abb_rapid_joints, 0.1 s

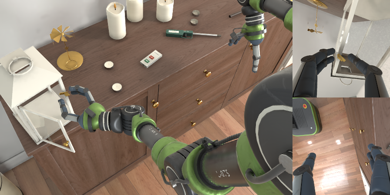R joints 0 39 37 0 -116 0, 599 -221 125, 0 0 -100, 100 0 0, 126, tips 0 -75 146, 12 74 147, -12 74 147. L joints 7 12 47 -101 -61 41, 630 435 154, 89 46 0, -45 87 -17, 32, tips 0 25 146, 12 -23 146, -12 -24 147. Torso joints 816. Camera 43 408 925, 52 -22 -82, -37 -93 1
T_ROB_R: MoveAbsJ [0.0,39.0,36.8,0.0,-115.7,0.0], vmax, fine, tool0;
T_ROB_R: g_MoveTo 126.1;
T_ROB_R: Set_thumb [0.0,-74.8,145.6];
T_ROB_R: Set_index [11.5,73.6,146.7];
T_ROB_R: Set_middle [-11.5,73.6,146.7];
T_ROB_L: MoveAbsJ [7.4,11.5,47.0,-101.2,-60.9,40.6], vmax, fine, tool0;
T_ROB_L: g_MoveTo 31.9;
T_ROB_L: Set_thumb [0.0,25.3,145.6];
T_ROB_L: Set_index [11.5,-23.3,146.5];
T_ROB_L: Set_middle [-11.5,-24.3,146.7];
Set_torso [815.8];

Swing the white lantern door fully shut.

T_ROB_R: MoveAbsJ [0.0,39.0,36.7,0.0,-115.7,0.0], vmax, fine, tool0;
T_ROB_L: MoveAbsJ [7.5,11.4,47.9,-100.4,-60.4,40.2], vmax, fine, tool0;
T_ROB_L: g_MoveTo 32.7;
T_ROB_L: Set_thumb [0.0,24.8,145.8];
T_ROB_L: Set_index [11.5,-23.9,146.5];
T_ROB_L: Set_middle [-11.5,-24.3,146.6];
